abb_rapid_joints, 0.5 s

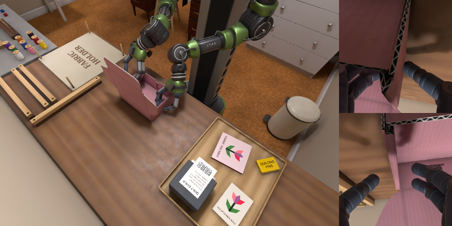R joints -32 -8 102 -50 -90 -46, 489 -110 86, 58 3 -82, 1 100 4, 43, tips 0 -31 145, 12 30 147, -12 29 147. L joints -28 -8 95 -43 -76 -47, 495 96 34, 54 -18 -82, 12 98 -14, 22, tips 0 18 143, 12 -23 145, -12 -19 145. Torso joints 739. Base. Camera 824 408 690, -41 -34 -84, -65 76 1
T_ROB_R: MoveAbsJ [-32.3,-7.9,101.9,-49.6,-90.4,-45.7], vmax, fine, tool0;
T_ROB_R: g_MoveTo 43.2;
T_ROB_R: Set_thumb [0.0,-30.9,145.5];
T_ROB_R: Set_index [11.5,29.6,146.8];
T_ROB_R: Set_middle [-11.5,29.2,146.6];
T_ROB_L: MoveAbsJ [-28.4,-8.0,94.8,-43.3,-76.5,-47.2], vmax, fine, tool0;
T_ROB_L: g_MoveTo 21.5;
T_ROB_L: Set_thumb [0.0,17.6,143.2];
T_ROB_L: Set_index [11.5,-23.5,145.4];
T_ROB_L: Set_middle [-11.5,-18.6,145.2];
Set_torso [739.3];
Set_base [0.0,0.0,0.0];

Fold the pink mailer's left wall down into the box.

T_ROB_R: MoveAbsJ [-32.6,8.3,96.1,-32.9,-103.8,-56.2], vmax, fine, tool0;
T_ROB_R: g_MoveTo 55.3;
T_ROB_R: Set_thumb [0.0,-36.9,145.4];
T_ROB_R: Set_index [11.5,35.8,146.8];
T_ROB_R: Set_middle [-11.5,35.3,146.6];
T_ROB_L: MoveAbsJ [-26.0,-9.9,94.9,-41.9,-69.9,-47.2], vmax, fine, tool0;
T_ROB_L: g_MoveTo 1.1;
T_ROB_L: Set_thumb [0.0,7.3,140.5];
T_ROB_L: Set_index [11.5,-12.3,143.5];
T_ROB_L: Set_middle [-11.5,-7.6,142.5];
Set_base [0.2,0.0,0.0];
